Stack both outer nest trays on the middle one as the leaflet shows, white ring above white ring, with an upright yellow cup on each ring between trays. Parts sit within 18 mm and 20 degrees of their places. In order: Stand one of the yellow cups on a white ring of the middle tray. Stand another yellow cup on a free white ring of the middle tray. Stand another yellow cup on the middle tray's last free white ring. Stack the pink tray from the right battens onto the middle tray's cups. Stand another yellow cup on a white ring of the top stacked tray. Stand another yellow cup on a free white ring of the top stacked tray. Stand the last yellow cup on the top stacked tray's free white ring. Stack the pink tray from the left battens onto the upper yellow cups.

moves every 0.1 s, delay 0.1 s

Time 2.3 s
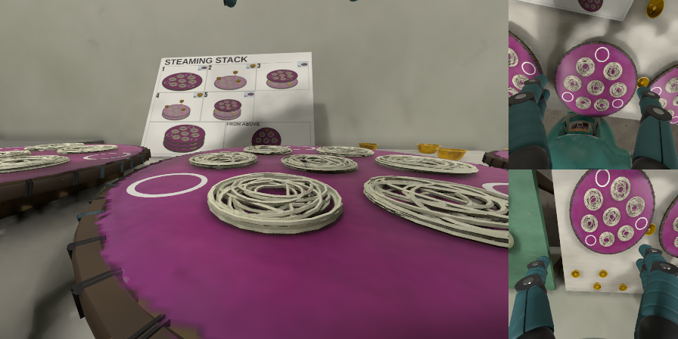C515 R623445287499600500400499501126t500425646i512574647m488574647e616414218 L510460311500600500600500500126t500575645i512426647m488426647e440418293 E500514

hold
R500498500 L500498500
R500492499e495489498 L500492499e501500504
R500485499e493479496 L500485499e502497505
R500479499501500500500e493474497 L500479499501500500500e503491503
R500475499e493474498 L500475500e504488501
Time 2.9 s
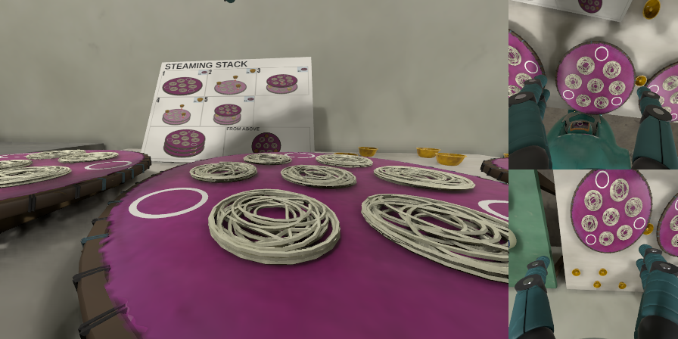C515 R623444286499600500400499501126t500425646i512574647m488574647e615413217 L510459310500600500600500500126t500575645i512426647m488426647e440421294 E500514

R500475499e494475500 L500475500e504486500
R500478500e496477500 L500478500e503485499
R500480500e497478499 L500480500e502484499
R500480500e498478498 L500480499e501483498
R500479500e498477498 L500479499e501482497
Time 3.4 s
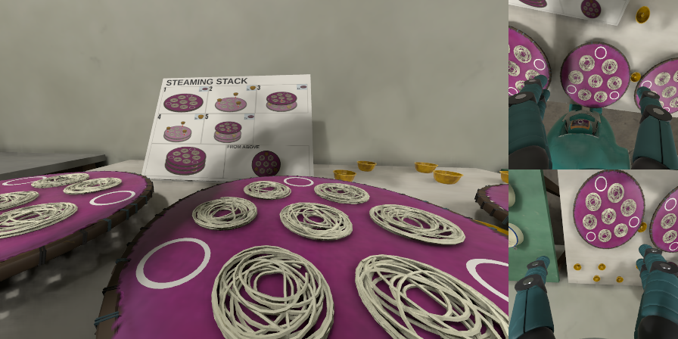C515 R624442284499600501400499501126t500425646i512574647m488574647e612409215 L510457308500600501600500500126t500575645i512426647m488426647e442424292 E500514

R500478499e498476498 L500479500501500500500e502482497
R500478500e498475497 L500478500e502481496
R500479500501500500500e498475497 L500478499e502480496
R500481500e498476498 L500481500e502482496
R500483501e498477500 L500483501499500500500e502484496
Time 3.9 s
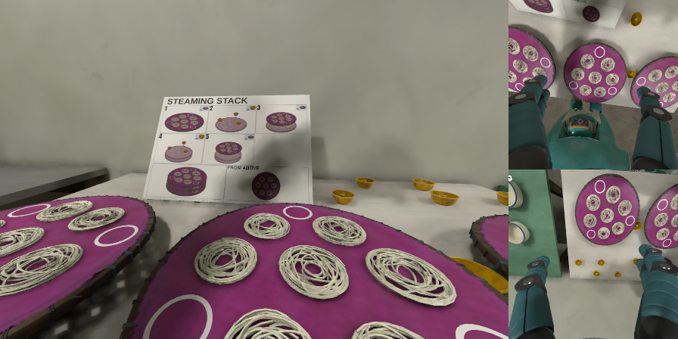C515 R623443283499600501400499501126t500425646i512574647m488574647e610409213 L510458307500600502600500500126t500575645i512426647m488426647e443426289 E500514

R500487502499500500500e499477500 L501487502e502486496
R500494503e500481501 L501495502499500500500e501492498
R500501503499500500500 L500502502e499501501
Le500504502
hold
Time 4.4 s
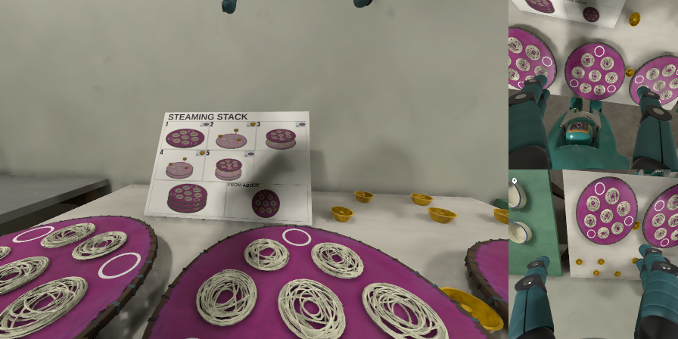C515 R623449283499600499400499501126t500425646i512574647m488574647e610409212 L510464306500600500600500500126t500575645i512426647m488426647e443431287 E500514

hold
hold
E500507
E500529
E500559
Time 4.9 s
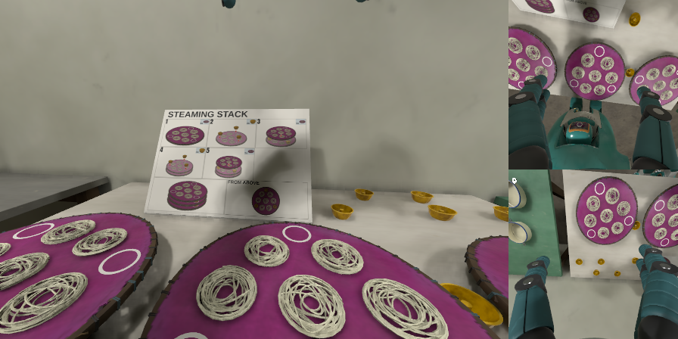C516 R623447283499600500400499501126t500425646i512574647m488574647e610409212 L510463306500600500600500500126t500575645i512426647m488426647e443430287 E500515

E499581
E499582
E499560
hold
hold
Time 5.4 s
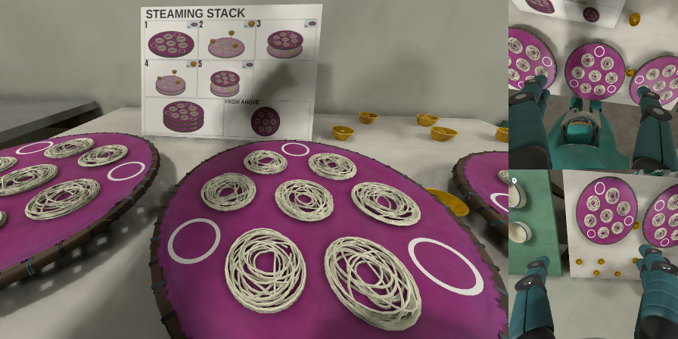C538 R623437285499600500400499500126t500425646i512574647m488574647e610398215 L510452309500600500600500501126t500575645i512426647m488426647e443420289 E500537

hold
hold
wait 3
B500498501
B499494502
B497489504
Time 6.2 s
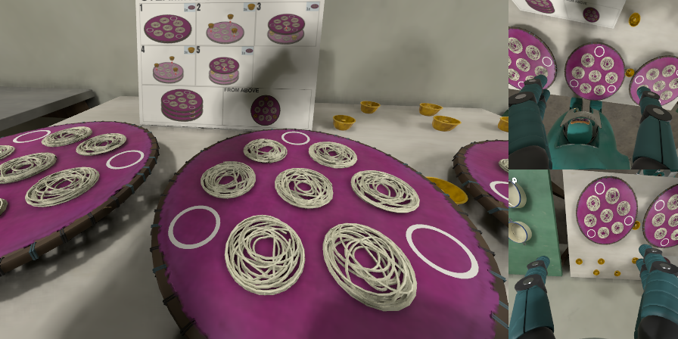C539 R623436286499600500400499500126t500425646i512574647m488574647e610398215 L509452309500600500600500501126t500575645i512426647m488426647e443420290 E500538

B496484506
B495480508
B494475510
B494472511
B493469512
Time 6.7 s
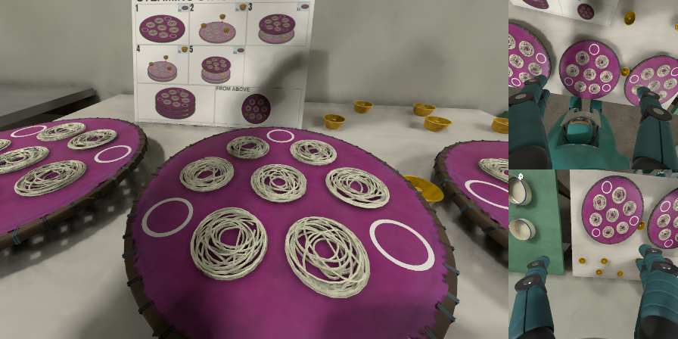C539 R623436286499600500400499500126t500425646i512574647m488574647e610398215 L509452309500600500600500501126t500575645i512426647m488426647e443420289 E500538

B493467513
B492465513
B492464514
B492463514
B492464514
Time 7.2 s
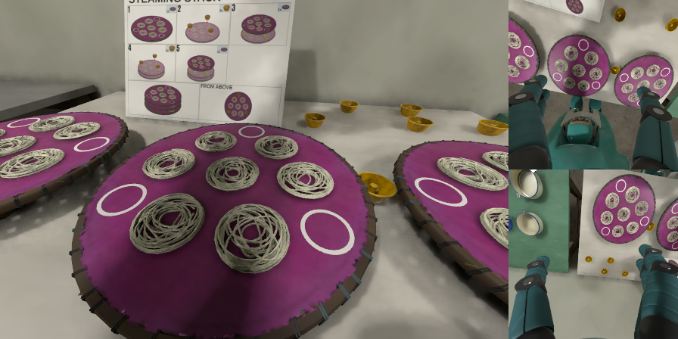C539 R623437286499600500400499500126t500425646i512574647m488574647e608398215 L509452309500600500600500501126t500575645i512426647m488426647e442420290 E500538

B492466513
B493469512
B494471511
B494474510
B495478509
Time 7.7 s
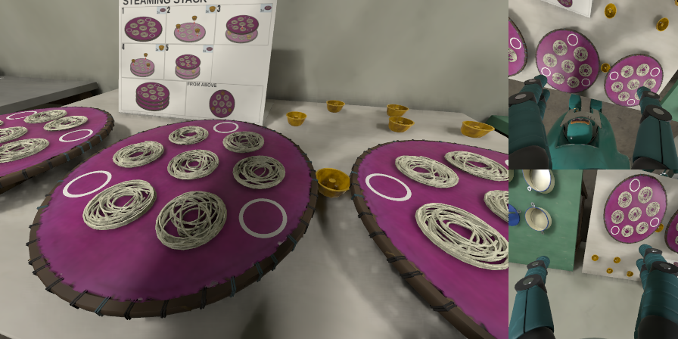C539 R623437286499600500400499500126t500425646i512574647m488574647e609398215 L509452309500600500600500501126t500575645i512426647m488426647e442420290 E500538

B496482507
B497487505
B498493503
hold
hold
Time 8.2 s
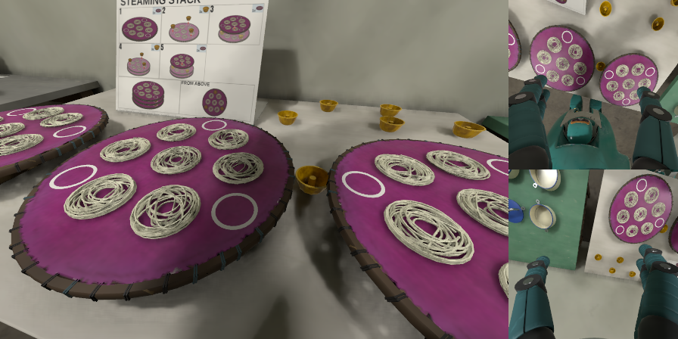C539 R623437286499600500400499500126t500425646i512574647m488574647e610398215 L510452309499600500600501501126t500575645i512426647m488426647e443420289 E500538

hold
hold
hold
hold
R502502500500501500500
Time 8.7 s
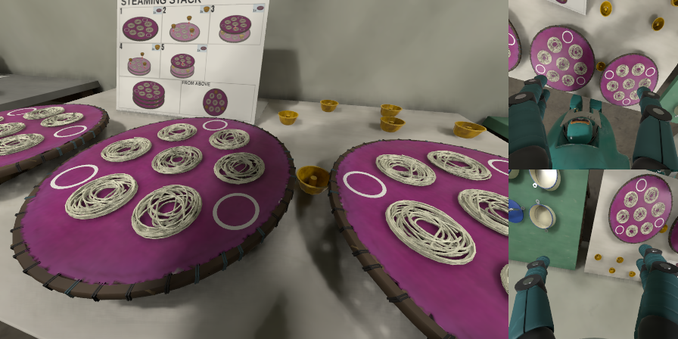C539 R623437286499600500400499500126t500425646i512574647m488574647e610398215 L509452309499600500600500501126t500575645i512426647m488426647e443420289 E500538

R508508499500503501500
R516518498500504502500e516513496
R523527497500506502500e523521495
R525537499500507503500e526526497
R523546503500507503500e528532500
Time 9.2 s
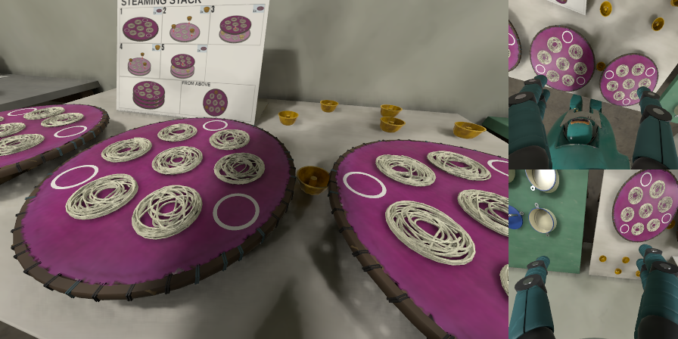C539 R631446285496600500400496508126t500425646i512574647m488574647e616403214 L509452309500600500600500501126t500575645i512426647m488426647e443420289 E500538

R518553509499506502500e529536505
R510560515498505502500e528540512
R500562522498502502500e525542518
R489561528e520542525
R479555531499497499500
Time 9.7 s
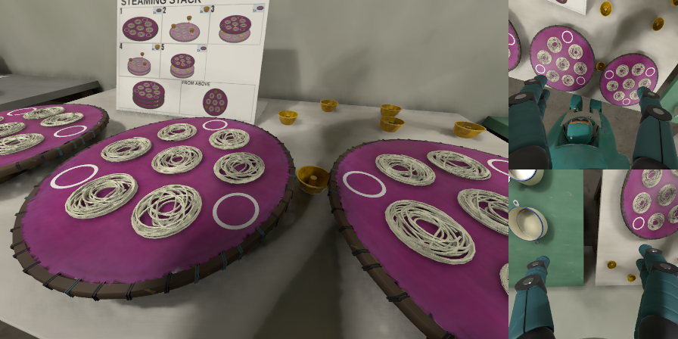C539 R635480295491600498402492516126t500425646i512574647m488574647e633428221 L510452309500600500600500501126t500575645i512426647m488426647e443420289 E500538

R471549533499495497500
R467540533501494497500e503527533
R465532531502493497500e499520531
R467523527502493497500e496514528
R473518520502495497500e496511521
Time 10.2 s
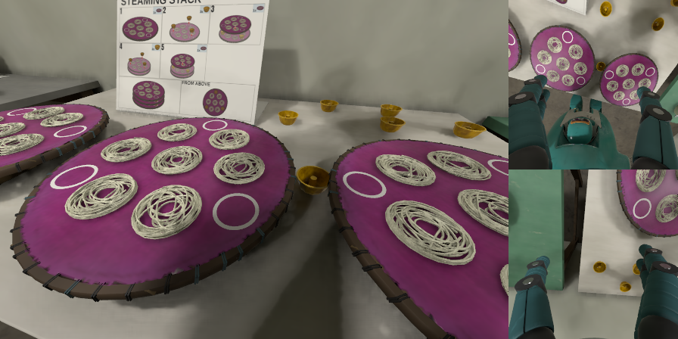C539 R617500311497600498400497504126t500425646i512574647m488574647e634442239 L509452309500600500600500501126t500575645i512426647m488426647e443420289 E500538

R482510514502497498500e497507513
R491504507501498499500e498502507
hold
R499500500
hold
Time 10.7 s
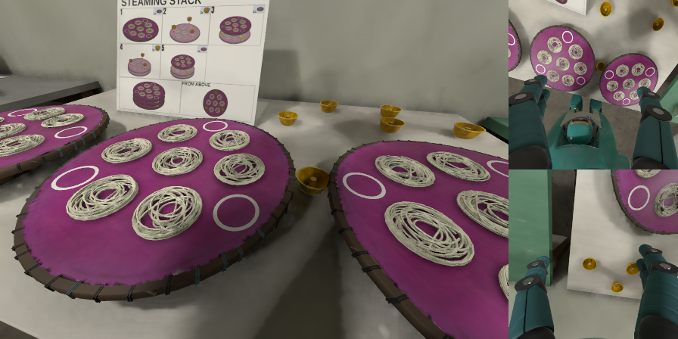C539 R612503315499600500400499501126t500425646i512574647m488574647e633444243 L509452309500600500600500501126t500575645i512426647m488426647e443420289 E500538

hold
R501501501t500507500i500494500m500494500 L488500499500500498500t500493500i500507500m500507500e483496498
R501504503t500512500i500488500m500488500 L473501498500500495500t500488500i500512500m500512500e460490493
R501506505t500511500i500489500m500489500 L455503497500500491500t500489500i500511500m500511500e440494490
R501508507t500509499i500490499m500490499 L443506496500500489500t500491500i500511500m500511500e425508487
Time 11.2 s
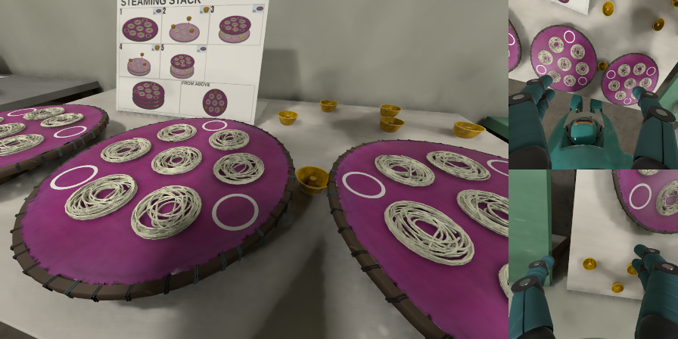C539 R613505317499600499400499501110t500436646i512563647m488563647e633445245 L499452308507600501600493500110t500564646i512437647m488437647e427417287 E500538

R502509509t500507500i500489500m500489500 L436510496499500488500t500493500i500511500m500511500e420520482
R503509509t500506500i500489500m500489500 L436512495499501488500t500494500i500511500m500511500e424523474
R503511509t500506500i500488500m500488500 L436516495499500488500t500494500i500511500m500511500e427526465
R503509510t500506500i500489500m500489500 L436515495500500488500t500494500i500511500m500511500e433526457
R503511510t500507500i500490500m500490500 L435519496499500488500t500493500i500511500m500511500e440526450
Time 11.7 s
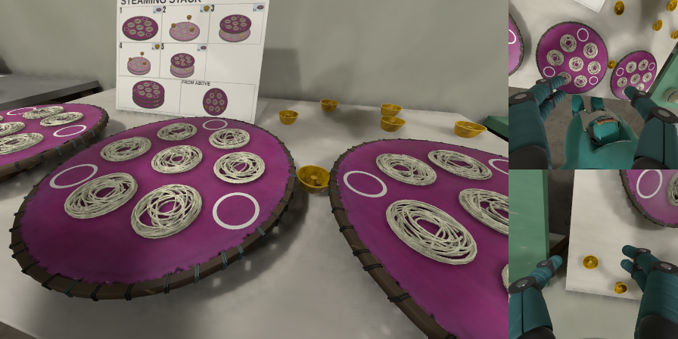C539 R614509321499600499400499501085t500445646i512548647m488548647e632448248 L468459306528596500596472500086t500555646i512452647m488452647e393426276 E500538

R503510510t500508500i500495500m500495500 L436520496500500488500t500492500i500511500m500511500
R502511510t500509500i500496500m500496500 L438523496500500489500t500491500i500512500m500512500
R503510511t500509500 L439524496500500489500t500491500i500505500m500505500
R503512511t500503500i500494500m500494500 L440528496500500489500t500491500i500505500m500505500
R503512511t500499500i500499500m500499500 L440529496500500489500t500490500i500504500m500504500
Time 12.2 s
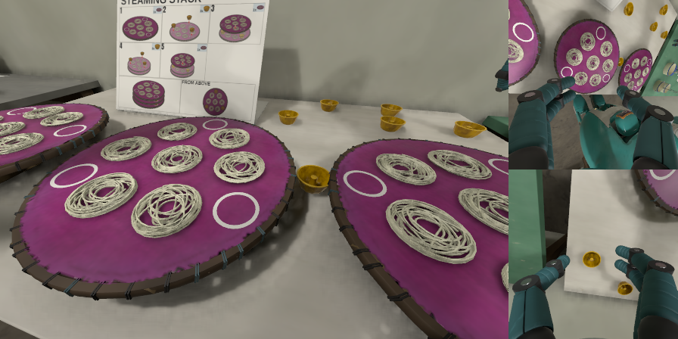C539 R616516328499600500400499501064t500458646i512539647m488539647e630453254 L430473303551586501586449500058t500541646i512466647m488466647e365436239 E500538

R504512512t500503500i500498500m500498500 L442531496500501490500t500499499i500503499m500503499
R504513513t500503500i500502500m500502500 L444535497500501491500t500490498i500510498m500510498
R504513513 L447539497500500491500t500497500i500501500m500501500
R503514513 L450542497500500492500t500490498i500506499m500506499
R503515513 L454546497500500493500t500499501i500496501m500496501
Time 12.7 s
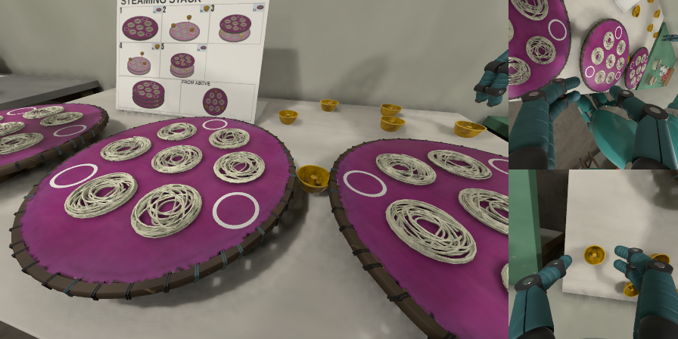C539 R617522334499600499400499501062t500459646i512539647m488539647e627457259 L403490301565576500576435500043t500533645i512473646m488473646e363434227 E500538

R503516513 L463548498500501494500
R503514510 L476541498501501496500t500502501
R502510506 L488529499
R501505503 L495514499
L499505499
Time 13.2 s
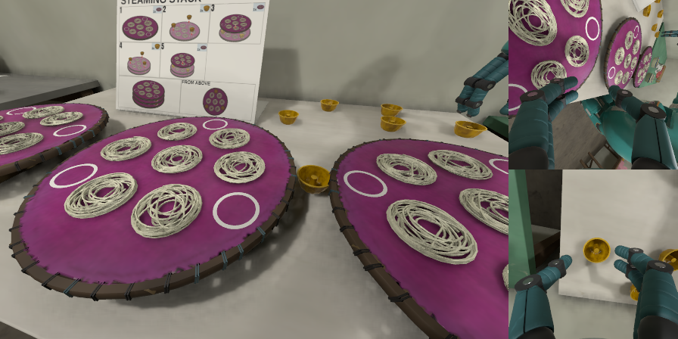C539 R619529339499600500400499501063t500460646i512539647m488539647e623462265 L389510300571570500570429499045t500531646i512470647m488470647e362441232 E500538

R500500500
hold
R500501500
R498508500
R497515501
R497520500501499499500
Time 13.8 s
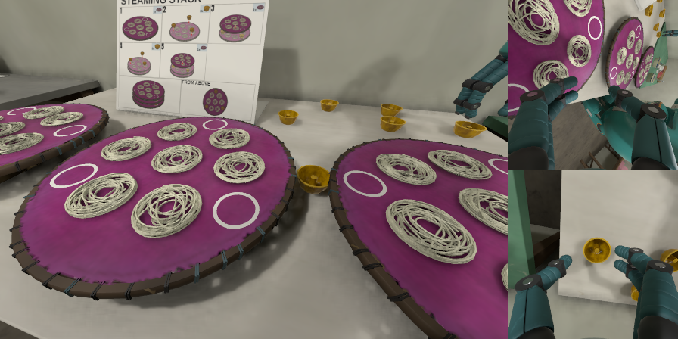C539 R618531340499600500400499501063t500460646i512539647m488539647e623464266 L389510300571571500571429499045t500531646i512470647m488470647e362442232 E500538

R498520500t500504500i500496500m500496500
R499514500t500512500i500488500m500488500
R500507501t500512500i500488500m500488500
R500502500t500504499i500497499m500497499
Rt500503500i500497500m500497500
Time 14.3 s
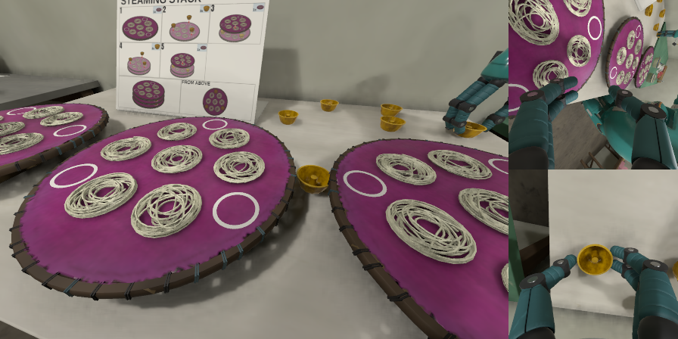C539 R617539340500600501400500500042t500470646i512529647m488529647e622466266 L389510300571571500571429499045t500531646i512470647m488470647e362441232 E500538

Rt500504499i500497499m500497499
Rt500505499i500496500m500496500
R500498500t500504499
R500489500
R496479499500499500500i500497499m500496499
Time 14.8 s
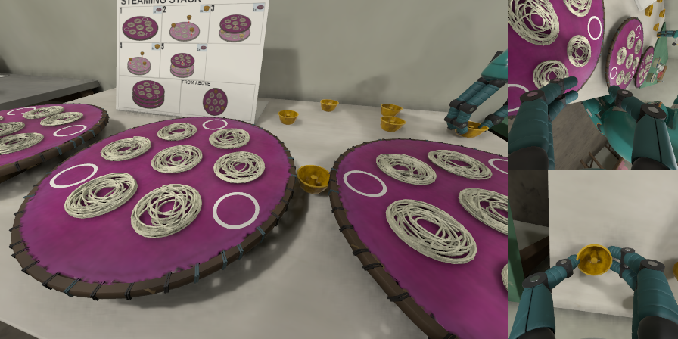C539 R617538340500600501400500500039t500472645i512528647m488528647e622466265 L389510300571571500571429499045t500531646i512470647m488470647e362441232 E500538

R481475491500493500500
R464476482499486500500 L500500500
R452480476499483500500
R447485474500483501500
R445489473500483501500e503491495
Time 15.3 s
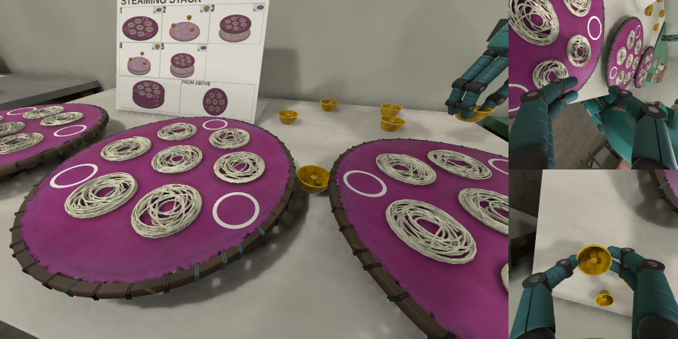C539 R601526331500600501402500480039t500472645i512527646m488528646e626460261 L389510300571571500571429499045t500531646i512470647m488470647e362442232 E500538

R444491473499482501500e499493501
R444492473499482501500
R443494472499482500500
R444495473499483500500
R444496473499483501500
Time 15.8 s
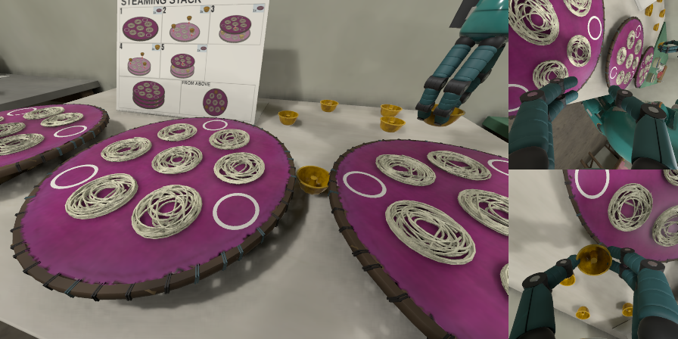C539 R567521314500600501416501446039t500472645i512527646m488528646e624458264 L389511300571571500571429499045t500531646i512470647m488470647e362442232 E500538

R443496472499483501500
R443496472499482500500
R444497472499482500500e471506529
R445498472499483501500
R444498472500483501500
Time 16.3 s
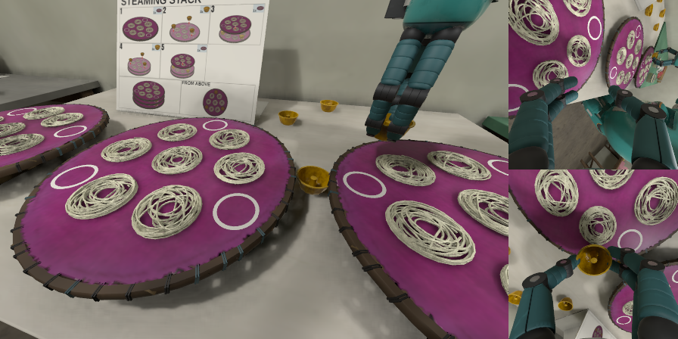C539 R537519298500600500439500421039t500472645i512527646m488528646e609463279 L389511300571571500571429499045t500531646i512470647m488470647e362442232 E500538

R443500471500482500500
R444500472500482500500
R444501472499483500500
R446502473499485501500
R450504475500487501500e446504515
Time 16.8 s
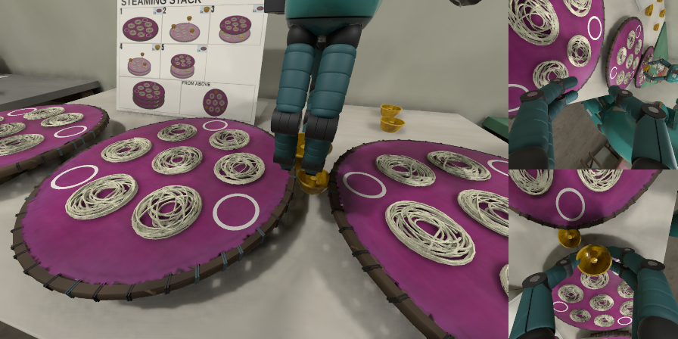C539 R507520283501600500467500406039t500472645i512527646m488528646e580468294 L389511300571571500571429499045t500531646i512470647m488470647e362442232 E500538

R461505480500492501500
R474505486
R488503493
R497501498500500500500
hold
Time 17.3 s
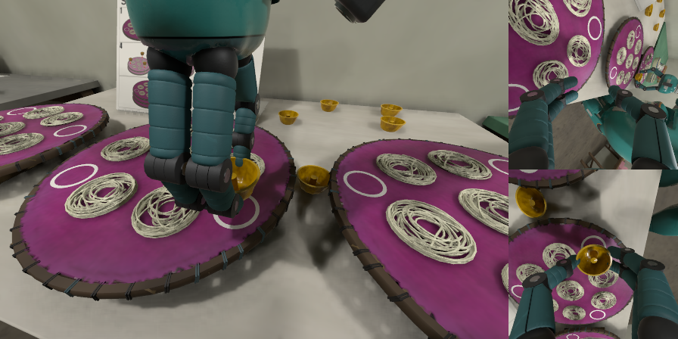C539 R494521276501600500474500403039t500472645i512527646m488528646e566469296 L389510300571571500571429499045t500531646i512470647m488470647e362442232 E500538

hold
R501509500
R502517499i500499500m500498500
R501514499t500501500m500499500
R500506500t500499500i500501500m500501500
R500502500t500498500i500502500m500502500
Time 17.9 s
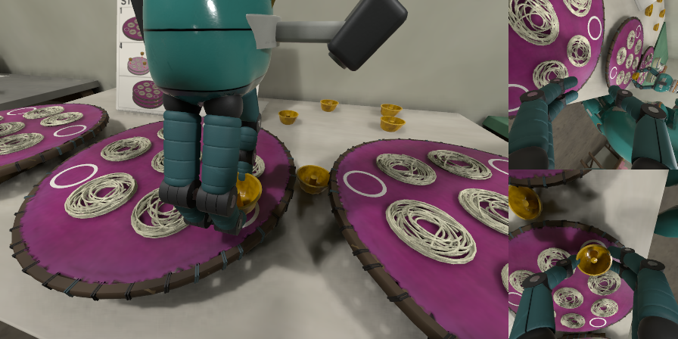C539 R495526276500600500474500403039t500472645i512528646m488528647e567472296 L389510300571571500571429499045t500531646i512470647m488470647e362442232 E500538

Rt500496500i500504500m500503500
Rt500496500i500505500m500504500
Rt500493500i500507500m500506500
hold
Rm500504500
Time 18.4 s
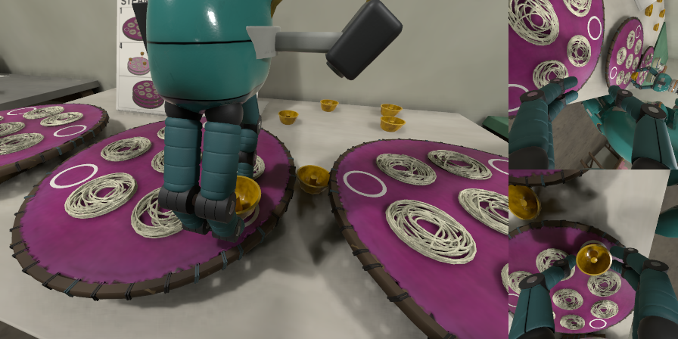C539 R495527276500600500474500403052t500465645i512534646m488534647e567472296 L389510300571571500571429499045t500531646i512470647m488470647e362442232 E500538

R500498500t500497500i500503500m500504500
R500489500t500496500i500504500m500504500
R503480503
R517478514
R533481527
